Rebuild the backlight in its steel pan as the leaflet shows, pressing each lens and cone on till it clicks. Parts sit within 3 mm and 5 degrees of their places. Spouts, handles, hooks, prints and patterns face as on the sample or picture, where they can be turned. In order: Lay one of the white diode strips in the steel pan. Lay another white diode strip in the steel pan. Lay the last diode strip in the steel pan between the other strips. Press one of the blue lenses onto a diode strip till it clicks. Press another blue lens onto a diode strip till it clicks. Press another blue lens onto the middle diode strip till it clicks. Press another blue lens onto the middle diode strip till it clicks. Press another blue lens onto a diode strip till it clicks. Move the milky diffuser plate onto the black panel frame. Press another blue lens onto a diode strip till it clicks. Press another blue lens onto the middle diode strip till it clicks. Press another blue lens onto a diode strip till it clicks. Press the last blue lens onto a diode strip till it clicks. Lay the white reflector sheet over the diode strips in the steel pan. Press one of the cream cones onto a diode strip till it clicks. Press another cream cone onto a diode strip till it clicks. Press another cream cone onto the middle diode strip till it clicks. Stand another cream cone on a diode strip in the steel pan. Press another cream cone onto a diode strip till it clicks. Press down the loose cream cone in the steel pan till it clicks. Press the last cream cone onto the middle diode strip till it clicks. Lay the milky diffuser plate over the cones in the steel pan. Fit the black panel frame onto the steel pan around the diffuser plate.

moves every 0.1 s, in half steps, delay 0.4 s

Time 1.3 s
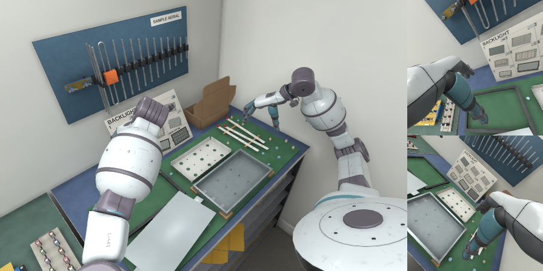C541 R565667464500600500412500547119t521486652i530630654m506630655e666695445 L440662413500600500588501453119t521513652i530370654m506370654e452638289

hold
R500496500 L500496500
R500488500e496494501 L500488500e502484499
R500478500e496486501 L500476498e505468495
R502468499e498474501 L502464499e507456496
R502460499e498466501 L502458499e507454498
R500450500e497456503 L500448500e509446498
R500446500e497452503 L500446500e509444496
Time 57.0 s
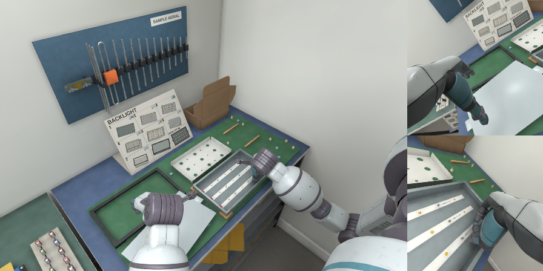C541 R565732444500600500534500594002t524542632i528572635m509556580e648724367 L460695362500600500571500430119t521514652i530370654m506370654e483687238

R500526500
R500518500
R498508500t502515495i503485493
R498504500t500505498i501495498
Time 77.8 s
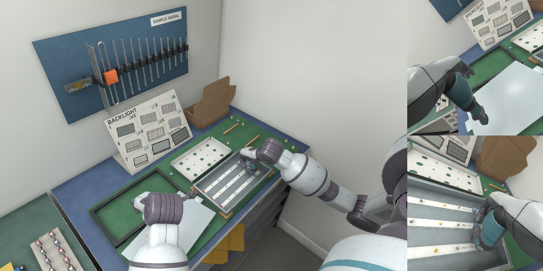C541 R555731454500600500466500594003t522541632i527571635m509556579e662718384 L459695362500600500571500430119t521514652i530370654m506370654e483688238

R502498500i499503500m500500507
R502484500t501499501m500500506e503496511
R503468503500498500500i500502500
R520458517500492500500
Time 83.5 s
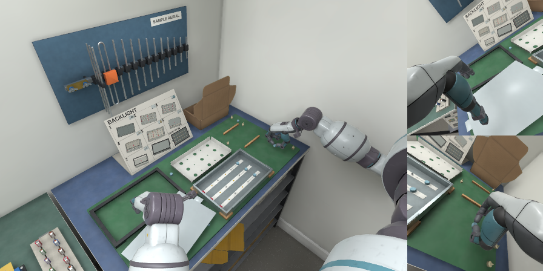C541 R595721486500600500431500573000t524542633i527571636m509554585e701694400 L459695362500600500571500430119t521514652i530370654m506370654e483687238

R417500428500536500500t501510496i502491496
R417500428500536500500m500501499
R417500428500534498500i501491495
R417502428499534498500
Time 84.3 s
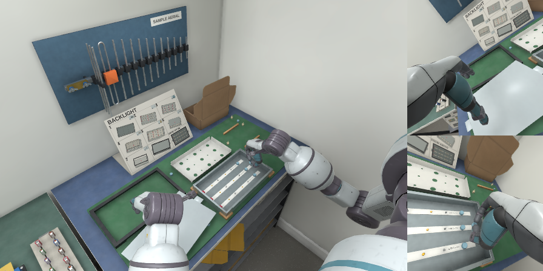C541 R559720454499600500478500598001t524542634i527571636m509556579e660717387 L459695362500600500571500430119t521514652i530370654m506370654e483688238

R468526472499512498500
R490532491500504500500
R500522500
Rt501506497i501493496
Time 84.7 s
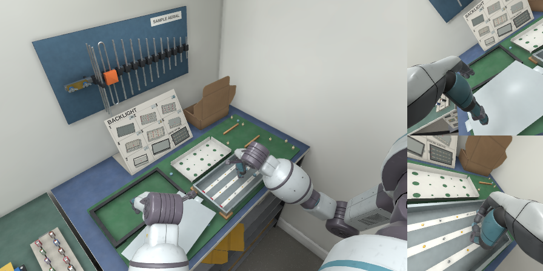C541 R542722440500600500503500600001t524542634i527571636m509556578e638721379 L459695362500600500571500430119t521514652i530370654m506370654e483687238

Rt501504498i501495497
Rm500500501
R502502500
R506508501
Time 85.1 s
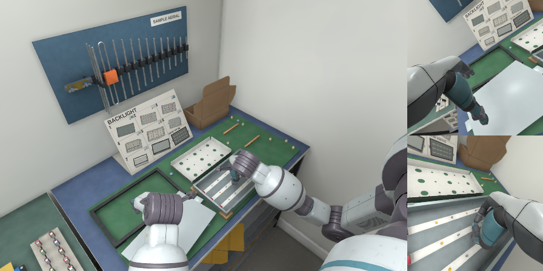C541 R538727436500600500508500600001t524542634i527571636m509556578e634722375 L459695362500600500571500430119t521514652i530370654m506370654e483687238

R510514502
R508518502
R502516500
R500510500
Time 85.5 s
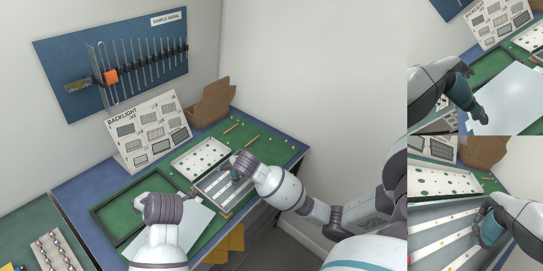C541 R538727436500600500508500600002t524542634i527571636m509556579e634722375 L459695362500600500571500430119t521514652i530370654m506370654e483687238

hold
hold
hold
R500504500t500507497i501493497m500499501
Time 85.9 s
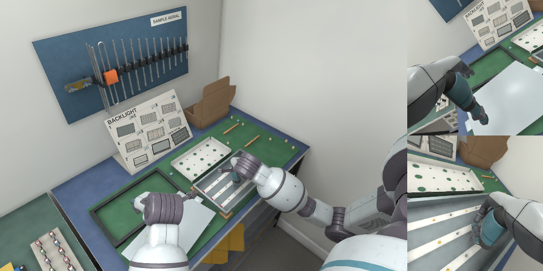C541 R540730436500600500508500600002t524542634i527571636m509556579e637723373 L459695362500600500571500430119t521514652i530370654m506370654e483687238

R500506500t501510495i502490495
R500512500t501512495i502489495
R500520500t502514493i503487493m500500499
R500526500t502516493i503485492m500501499
R498530500t502518492i503483491
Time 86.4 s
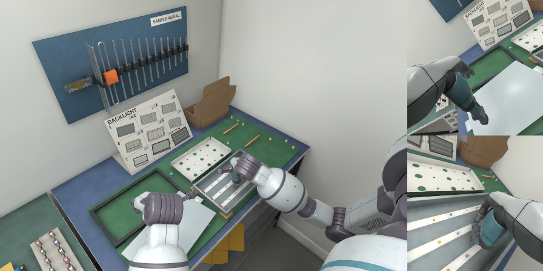C541 R540731436500600500508500600001t524542634i527571636m509556580e637723373 L459695362500600500571500430119t521514652i530370654m506370654e483687238

R498530500t503520491i503482490
Rt503522490i504480489
hold
Rm500500499
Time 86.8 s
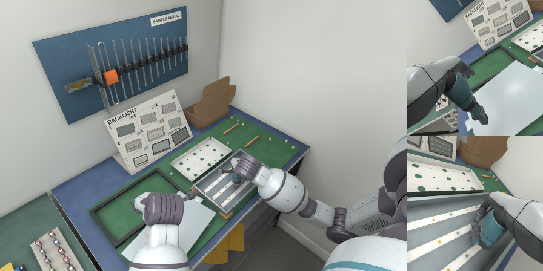C541 R540731437499600501508499600002t524541633i528571635m509555579e637723373 L460695362500600500571500430119t521514652i530370654m506370654e483687238

hold
R498518500
R498508500t502517492i503485492e501498506
R498504500499500498500t501506498i501494498
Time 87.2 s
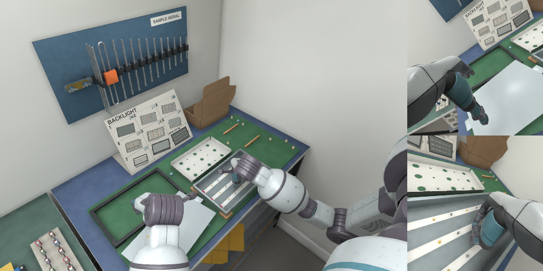C541 R540731437499600501508499600002t524541633i527571635m509556579e637723373 L460695362500600500571500430119t521514652i530370654m506370654e483687238

R500500500t500499500i500500499
Ri500501500
Rt500498500
R498500500t500498500i500502500
R500500500t500496500i499505500m500499503
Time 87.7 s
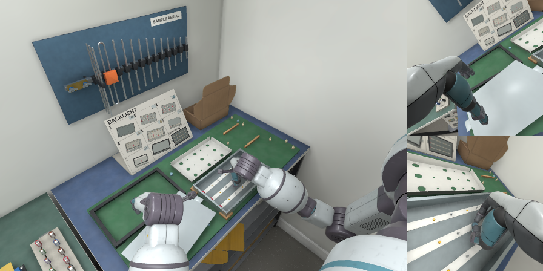C541 R540731437500600500508500600002t524541633i527571635m509556578e637723374 L459695362500600500571500430119t521514652i530370654m506370654e483688238

Rt500498500i499506500m500499507
Rm500500507
Rt501501500m500500508
Rm500500507
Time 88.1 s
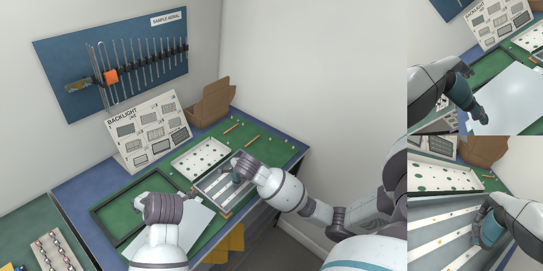C541 R540731436500600500508500600004t524540633i527572635m509556578e637723374 L459694362500600500571500430119t521514652i530370654m506370654e483687238

Rt500501500m500499506
hold
hold
R500484498t500498500i500502500
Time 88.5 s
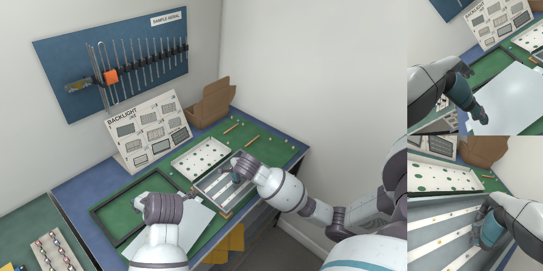C541 R540731437500600500508500600008t524538633i526578635m509555586e637723374 L459695362500600500571500430119t521514652i530370654m506370654e483687238

R503466505
R506458534500506500500i500501500m500500501
R510464566500512500500
R515480590500516500500e478484548
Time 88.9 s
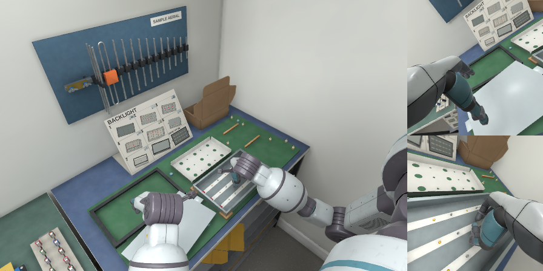C541 R540731437500600500508500600007t524539633i526578635m509554592e637723374 L459695362500600500571500430119t521514652i530370654m506370654e483687238

R516494601499518498500e481482551
R517500605500518498500e480480549
R517498607502518500500e480480547
R519502606502518500500e481478545
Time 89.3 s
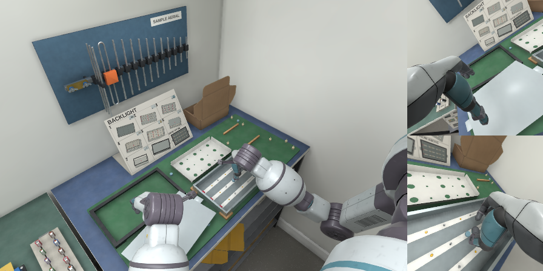C541 R541723444500600500513500599010t524537633i526579635m509554593e633721379 L459695362500600500571500430119t521514652i530370654m506370654e483687238

R519502606502520500500e478476546
R517500607502520500500e478472548
R517502607502518500500
R517500607502518500500
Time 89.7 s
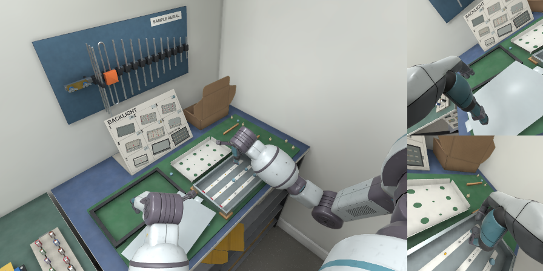C541 R545722466500600499526501597010t524537633i526579635m509554593e628717389 L459695362500600500571500430119t521514652i530370654m506370654e483687238

R519502606502518500500
R517502605502518500500
R517500607502518499500
R517500607504518499500e473450559
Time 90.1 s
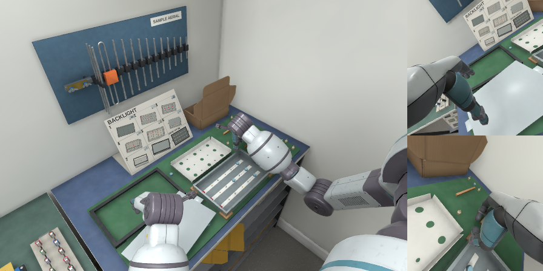C541 R548722490500600499540501592010t524537633i526579635m509554593e622711400 L459695362500600500571500430119t521514652i530370654m506370654e483687238

R519500608504520501500e473446559
R519500608502518500500e469440560
R517500605502518500500
R517502599504518499500
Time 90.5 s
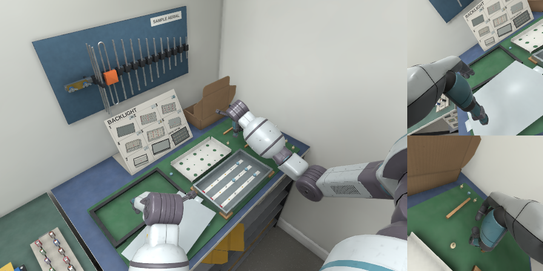C541 R552722513500600498552501585010t524537633i526579635m509554593e615702412 L459695362500600500571500430119t521514652i530370654m506370654e483687238

R515504588504514499500
R511510564504510501500
R507512539504508501500
R504510517
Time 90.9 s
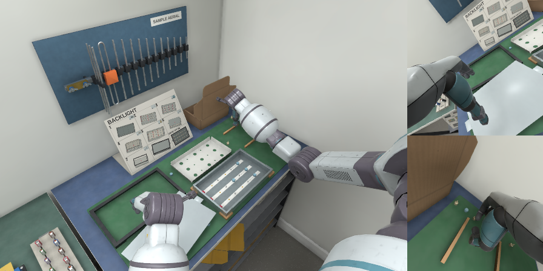C541 R556722536500600498564501577010t524537633i526579635m509554593e607688425 L459695362500600500571500430119t521514652i530370654m506370654e483688238

hold
hold
hold
hold
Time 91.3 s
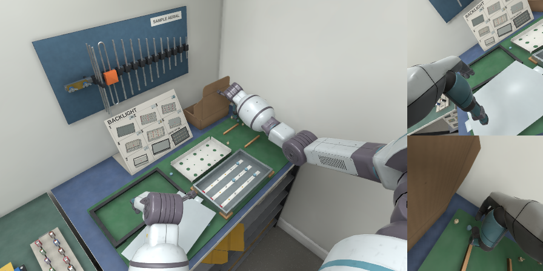C541 R558724550500600499570501571010t524537633i526579635m509554593e601675433 L459695362500600500571500430119t521514652i530370654m506370654e483687238

hold
R496518499
R492532498
R492536498
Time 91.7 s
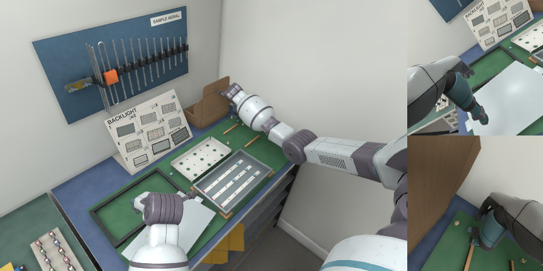C541 R558724551500600500571500571010t524537633i526579635m509554593e601675434 L459695362500600500571500430119t521514652i530370654m506370654e483687238

R496530501
R500528500
R502526500
R502516500500500500500
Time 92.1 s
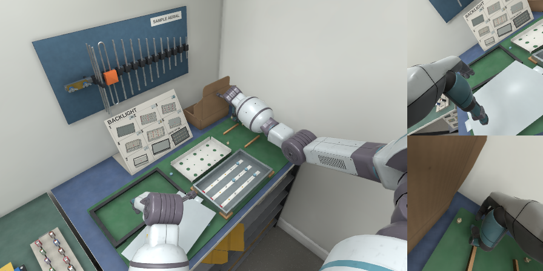C541 R557729551500600500571500571010t524537633i526579635m509554593e600675433 L459695362500600500571500430119t521514652i530370654m506370654e483688238

hold
hold
Ri499501502
R500510500
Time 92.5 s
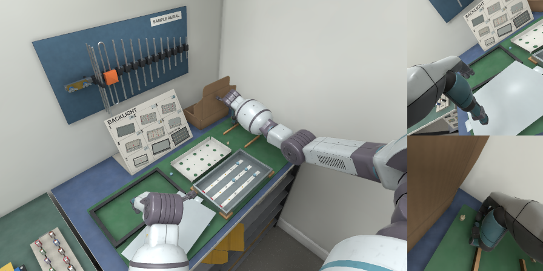C541 R557733551500600500571500571010t524537633i526579634m509554593e600675433 L459695362500600500571500430119t521514652i530370654m506370654e483687238

R500506500t500501501
R500502500
R500500500i499501502
R500498500
Ri499502502
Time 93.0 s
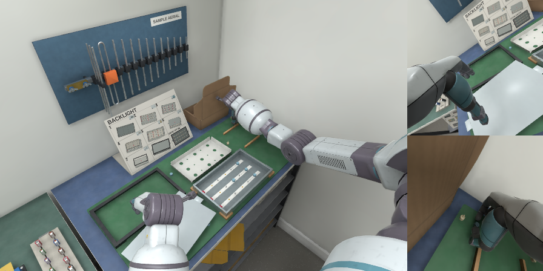C541 R557733551500600501571500571010t524537633i526579634m509554593e600675433 L459695362500600500571500430119t521514652i530370654m506370654e483688238

hold
R502500500t500501499i500498500
Rt500505500i501494500
Ri501494499
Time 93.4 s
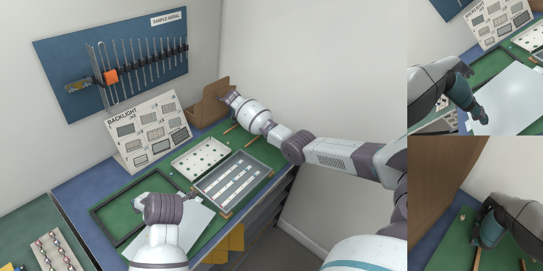C541 R557733551500600500570500571009t524538634i526579636m509554593e600675433 L459695362500600500571500430119t521514652i530370654m506370654e483688238

Ri501494499
Rt500503500i501494500
Rt500500499i500498499m500500499
Rt501503497i501496497m500500497
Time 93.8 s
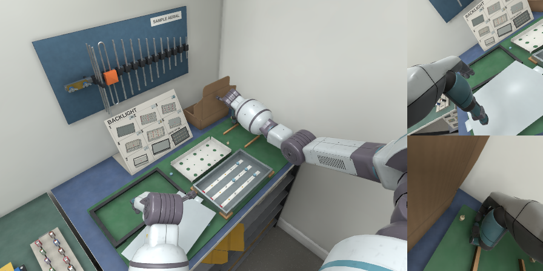C541 R557733551500600500570500571005t524540633i526576636m509554593e600675433 L459695362500600500571500430119t521514652i530370654m506370654e483688238

Rt501506495i501494495m500499496
R500498500t501507496m500500496
R500482500t500508497i501492497m500500496
R499466496t501507498m500500496
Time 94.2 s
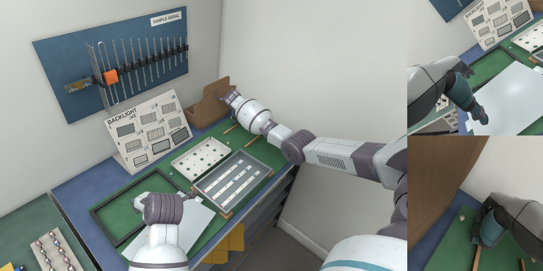C541 R557733551500600500570500571002t524541634i527572636m509554593e600675433 L459695362500600500571500430119t521514652i530370654m506370654e483687238

R494452474500496500500m500500496
R486452447500494500500m500500496
R480468421498492500500
R474486403498488500500m500500496
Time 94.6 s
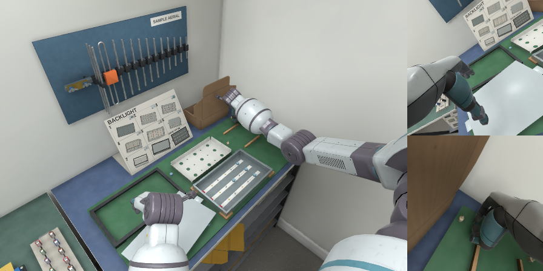C541 R557730551500600500571500571000t524542632i527572635m509554587e600675433 L459695362500600500571500430119t521514652i530370654m506370654e483688238

R471500392498486500500e528568443
R471504390498488500500
R473502392498488500500i502492495m500501498
R471504392496488499500
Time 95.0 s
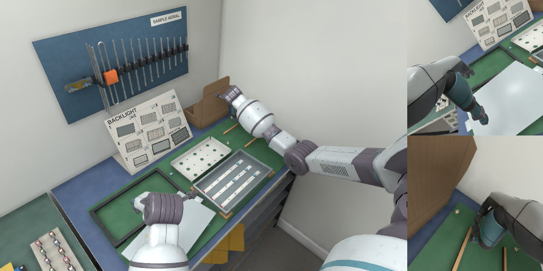C541 R554721538500600501567500574000t524542632i527572636m509554583e604684427 L459695362500600500571500430119t521514652i530370654m506370654e483687238

R469504391496488499500
R471502392498486500500
R471502392498486500500e516536450
R471502392499488498500e513532454
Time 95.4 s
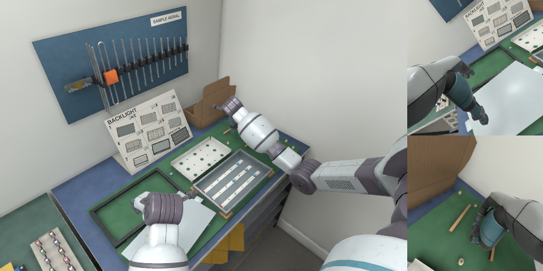C541 R548721515500600501559499581001t524542632i527572636m509555579e609698414 L459695362500600500571500430119t521514652i530370654m506370654e483687238

R471502392498488500500e508530450
R471504392496488499500
R471502392496488499500
R471502392498486500500
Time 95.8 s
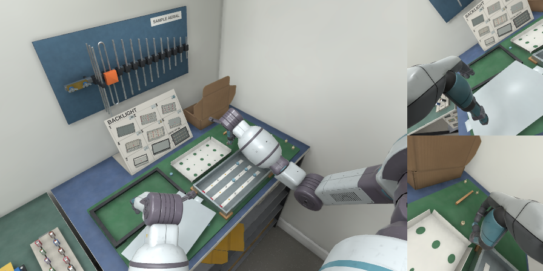C541 R542721492500600501551499586001t525542633i528572635m509555579e613707402 L459695362500600500571500430119t521514652i530370654m506370654e483687238

R472504394498488500500e505520454
R473504401498488500500
R475510409498490500500
R479518425498492500500
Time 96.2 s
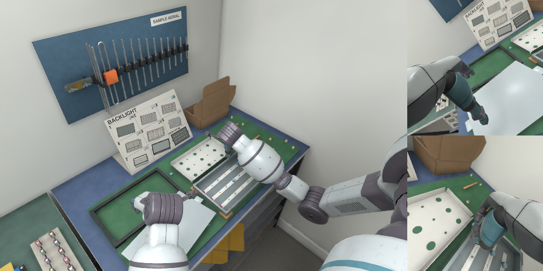C541 R536721468500600500543500590001t525542633i528572635m509555579e615714391 L459695362500600500571500430119t521514652i530370654m506370654e483687238

R488528456498494500500
R495530486
R500522500
hold
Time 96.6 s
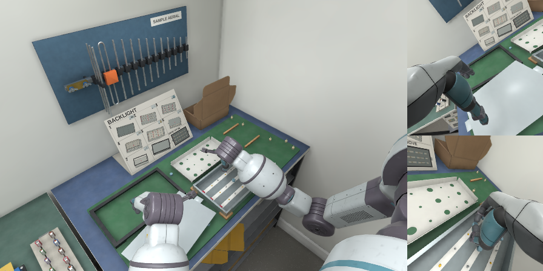C541 R531723448500600501536499593001t525542633i528572635m509555579e616718381 L459695362500600500571500430119t521514652i530370654m506370654e483687238

hold
hold
hold
hold
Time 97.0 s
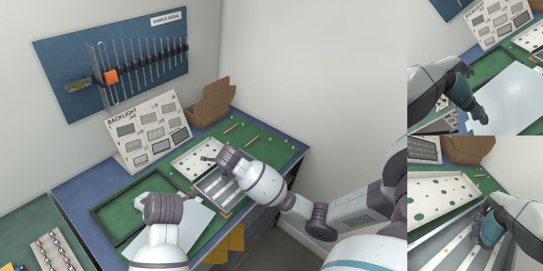C541 R530728444500600500534500594001t525542633i528571635m509555579e617720376 L459695362500600500571500430119t521514652i530370654m506370654e483687238

hold
R500498502
hold
R500500500
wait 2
